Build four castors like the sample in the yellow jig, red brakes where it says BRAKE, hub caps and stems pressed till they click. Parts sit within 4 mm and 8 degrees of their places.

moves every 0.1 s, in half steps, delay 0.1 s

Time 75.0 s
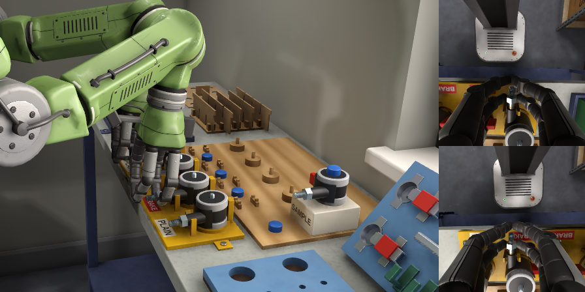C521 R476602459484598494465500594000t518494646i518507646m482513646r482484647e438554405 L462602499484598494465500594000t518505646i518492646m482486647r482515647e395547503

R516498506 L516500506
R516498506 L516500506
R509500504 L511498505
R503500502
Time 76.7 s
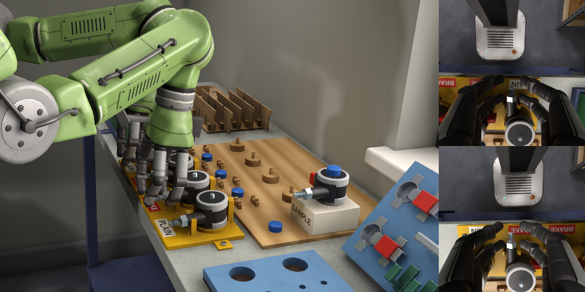C521 R479603461484598494465500594027t518478646i518521646m482521646r482479646e439554407 L465603500484598494465500594026t518522647i518479647m482479647r482521647e398547503

R453502473504500486500e457494438 L448502487505500489500
R464504460507500483500e471494457 L450504500506500484500e422496506
R488504453506500484500 L465504517507500483500
R506502470507502486500 L489502519506500484500
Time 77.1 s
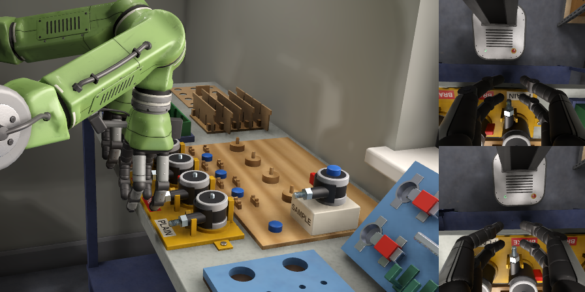C521 R473603456491600496465501594026t518479646i518522646m482521646r482479646e433553397 L457603499491600497465500594026t518521647i518479647m482479647r482521647e386548504

R514502493506500487500 L508502513506500487500
R529500510503500492500e498500496 L528500512e511518498
R536498514e514504526 L539498514e518514498
R533496512e512504522 L534496513m500501500e531512494
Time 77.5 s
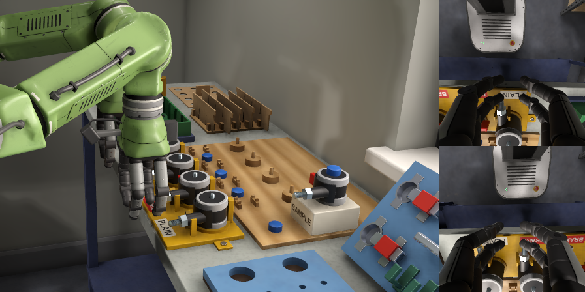C521 R475603452499600500465499594026t518479646i518522646m482520646r482479646e429553393 L457604501499600500465500594026t518521647i518479647m482478647r482521647e381548503

Rm500502501e511506517 L530496513m500502500e521506497
Re508502510 L530498513501498498500e513508499
Lm500502500
Rm500503501 L528498512
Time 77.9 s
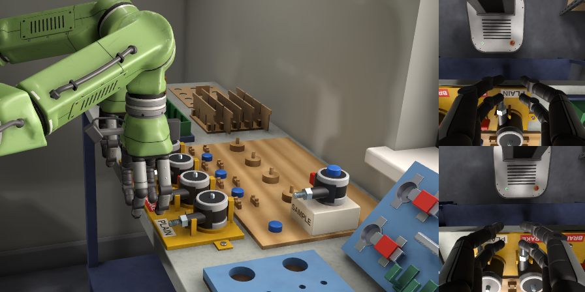C521 R475603453499600500464499593026t518479646i518522646m482519646r482479646e430554395 L457603502499600499467500594026t518521647i518479647m482478647r482521647e384549503

Rm500504502
R523500508t500496501i500503501m500508502r500496501 L525498509t500502500i500497500m500501500r500502500
R503500502m500510502r500496500 L505498503t500504500i500496500m500498500r500504500
R483496496i500503500m500511502 L485494497m500497500
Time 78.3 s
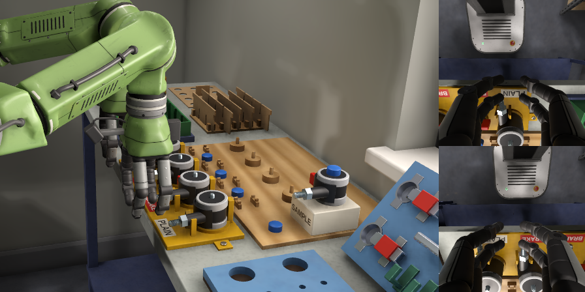C521 R475603452499600500463499593027t518479646i518522646m482519646r482478646e430554395 L457603502499600499467500594026t518521647i518479647m482478647r482522647e384550503

R482478495m500510502 L484476494m500497500e471494507
R493458500m500507501 L495456497m500497500e493498503
R520444513499502497500m500499499 L522446507501498498500m500499500
R553448533m500496498 L557448519
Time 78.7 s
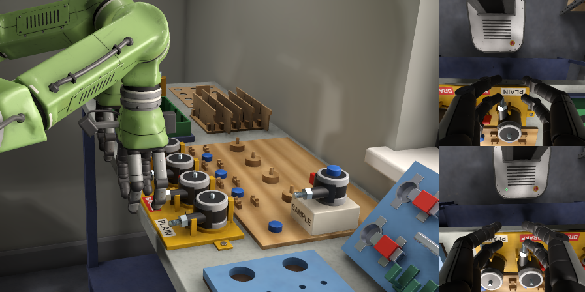C521 R474599452500600500465500594033t518475647i518525646m482530648r482475646e428551391 L456599501500600500466500594034t518525647i518475647m482475647r482525647e380549504

R582468547501500498500 L588468530501500498500
R595488556501500498500m500497499 L604488535499500497500
R595500556502500497500m500498500 L603500537501500496500e594502500
R592498557502500494500 L599500535e593500504
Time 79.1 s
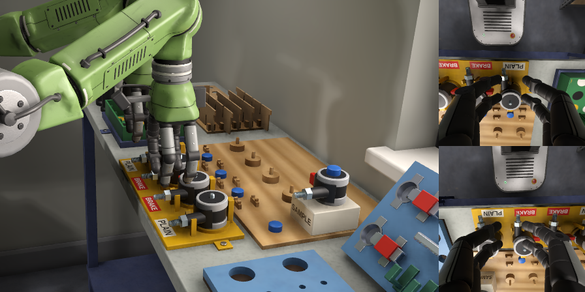C521 R488592461502600501465500594033t518475647i518525646m482526646r482475646e438550405 L471592507502600501465500594034t518525647i518475647m482475647r482525647e396549502

R590498555 L599498535503500495500e594498507
R592502554503500495500 L599502535
R587518550503500495500 L594518532502500494500
R574536544 L580536527
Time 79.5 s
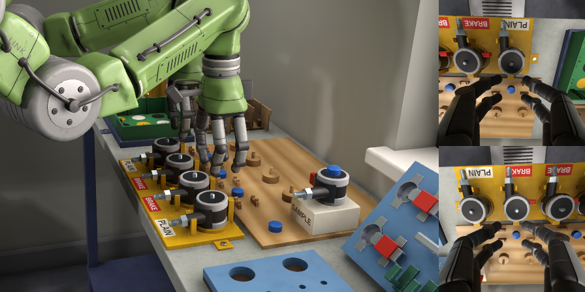C521 R507592472504600502465500594033t518475647i518525646m482525646r482475646e452551420 L492592514504600502465500594034t518525647i518475647m482475647r482525647e416549504

R543548529 L548548515
R515548510502500497500 L517548504501500496500
R498532499 L499532497
L495510497
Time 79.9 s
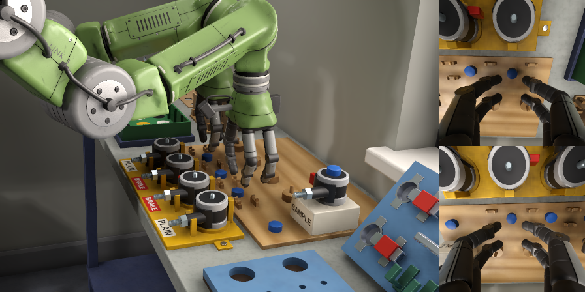C521 R518601479505600502465500594033t518475647i518525646m482525646r482475646e459553426 L504601518505600502465500594034t518525647i518475647m482475647r482525647e425551505

hold
R497502501
hold
hold
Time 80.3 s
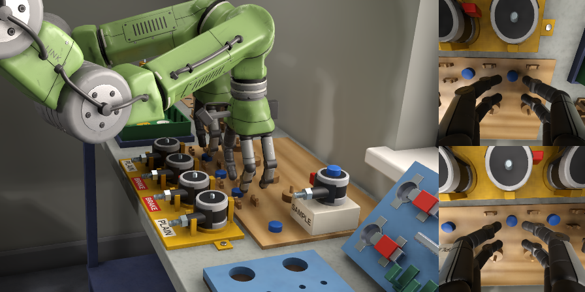C521 R518602479506600503465500594033t518475647i518525646m482525646r482475646e458553425 L503602518506600502465500594034t518525647i518475647m482475647r482525647e424552505

R498498499
hold
hold
R498498499
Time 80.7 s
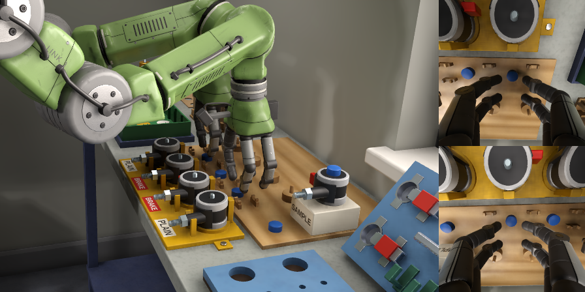C521 R518602479506600503465500594033t518475647i518525646m482525646r482475646e458554425 L503602518507600502465500594034t518525647i518475647m482475647r482525647e424552505

hold
hold
R498514499t500504499i500498500m500498500r500502500 L499514502t500496500i500504500m500503500r500496500
R498528499t500506499i500492500m500492500r500508500 L499528502t500491500i500506500m500509500r500491500
R498524499i500489500m500489500r500511500 L497524501t500494500m500511500r500492500
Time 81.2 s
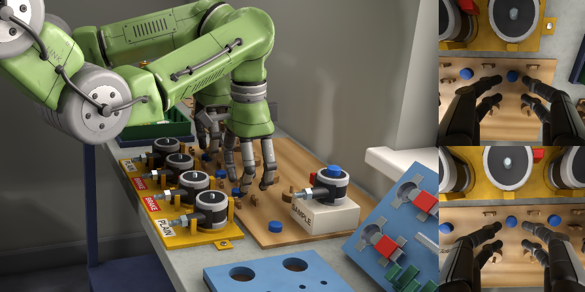C521 R517604479506600502465500594031t518477647i518524646m482524646r482476646e458554425 L503604518506600502465500594030t518523647i518477647m482476647r482524647e424553505

Rt500505500i500496500m500496500r500506500 Lt500494500i500506500m500505500
R498500499t500504500i500495500m500495500r500505500 L498502499t500496500i500506500m500505500r500495500
Rt500501500i500498499m500498499r500501499 Lt500499499i500502499m500501499r500498499
Rt500501499i500494498m500495498r500504498 Lt500496498i500506498m500506498r500494498
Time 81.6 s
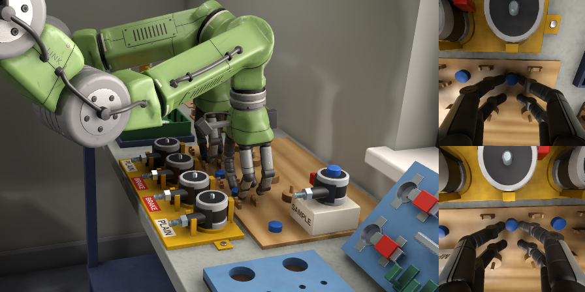C521 R517606479506600503465500594020t518482647i518518647m482517646r482484646e458555425 L503606518507600502465500594019t518517647i518481647m482484647r482516647e424553505

Ri500494498
Rt500504499i500493498m500496499r500504499 Lm500505499
Ri500495499 Lt500496499
R498496499 L497498501
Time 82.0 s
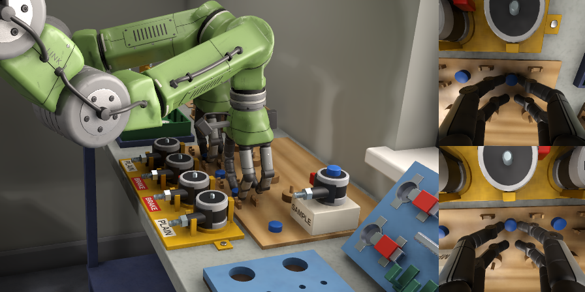C521 R517606479506600503465500594019t518481646i518516646m482512645r482488645e458555425 L503606518506600502465501594019t518516646i518482646m482489645r482511645e424553505

R494480498 L494482498
R489462495 L489462495
R475442491 L473440489
R458432484 L453430483
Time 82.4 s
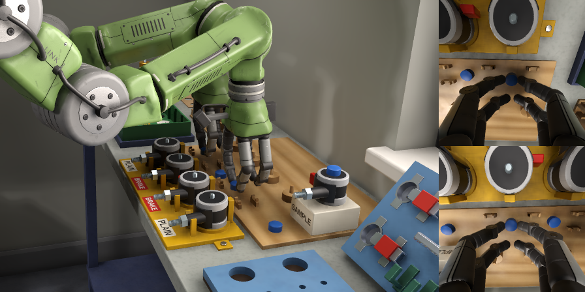C521 R516601478506600503465500594019t518482647i518516647m482511645r482489645e457554424 L502601518507600502465500594018t518516646i518482647m482490645r482511645e423553505

R436442477 L435442476
R424464473 L423464471
R432484476 L428484474
R449496483 L446496481
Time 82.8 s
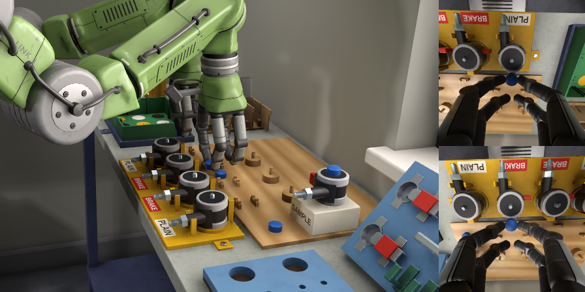C521 R503591473507600503465499594019t518482647i518516647m482511645r482489645e450552419 L489591513507600502465500594018t518516646i518482647m482490645r482511645e412550503

R472502491 L472502491
R491500496
hold
L498500499499500502500
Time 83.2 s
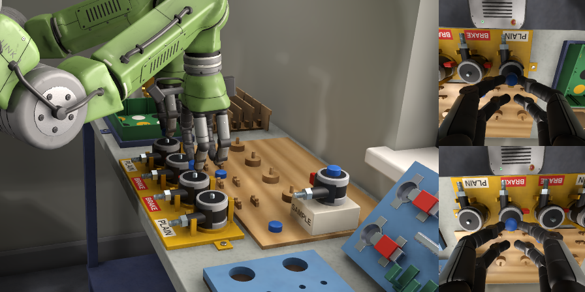C521 R498591472506600503465500594019t518482647i518516647m482511645r482489645e446552415 L484591511507600502465500594018t518516646i518482647m482490645r482511645e406550503

R498500499 L497498498
hold
L498498499
hold
